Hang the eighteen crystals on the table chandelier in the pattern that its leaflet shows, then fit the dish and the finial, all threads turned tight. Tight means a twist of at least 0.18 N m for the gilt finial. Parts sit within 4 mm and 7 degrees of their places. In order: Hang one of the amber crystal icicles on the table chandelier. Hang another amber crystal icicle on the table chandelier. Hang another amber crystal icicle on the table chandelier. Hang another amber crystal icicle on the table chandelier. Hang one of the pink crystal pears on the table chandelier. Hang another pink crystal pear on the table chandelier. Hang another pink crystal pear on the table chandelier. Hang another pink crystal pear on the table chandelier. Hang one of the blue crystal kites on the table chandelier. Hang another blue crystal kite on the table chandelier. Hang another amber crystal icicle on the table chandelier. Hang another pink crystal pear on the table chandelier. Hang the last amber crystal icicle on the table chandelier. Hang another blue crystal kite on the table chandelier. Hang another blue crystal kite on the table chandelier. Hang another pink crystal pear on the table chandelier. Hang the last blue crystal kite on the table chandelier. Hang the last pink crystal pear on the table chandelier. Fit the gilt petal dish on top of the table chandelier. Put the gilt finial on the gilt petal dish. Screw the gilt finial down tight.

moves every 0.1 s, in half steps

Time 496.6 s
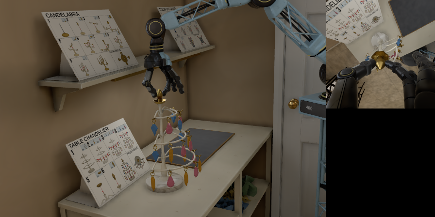C515 R492586649500600500588500548023t500475676i530594676m500521677r470595676e604490655

hold
Rt500506498m500493498
Rt500502499m500497499
R501502502500492500500t500499500m500501500
R501502502500462500500e497502520
R501502502498428501500t500499500m500501500
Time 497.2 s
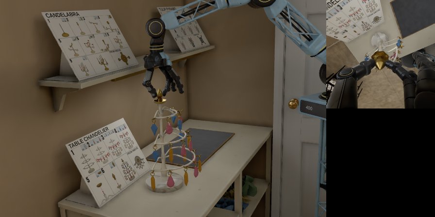C515 R492587649500600501582500557026t500474676i530594676m500523678r470595676e604490657

R499502502498408501500t500499500m500501500
R500500500498404501500t500497500m500503500
R501498498500404500500t500496500i500510495m500505500r500510495
R500498500500404500500t500495500i500519489m500505500r500519489e494506531
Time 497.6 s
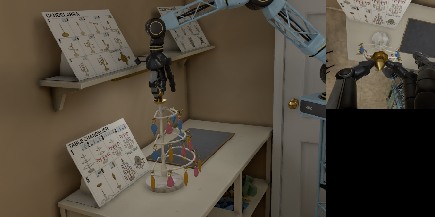C515 R491587649500600500529500596031t500471676i530596676m500525678r470596675e603491662

R498500501498404501500t500497500i500520488r500520488
R498500501498404501500t500499500i500519487r500519487
R499500498498406501500i500514490r500513491
R501498496500406500500i500508494r500508494e494510529
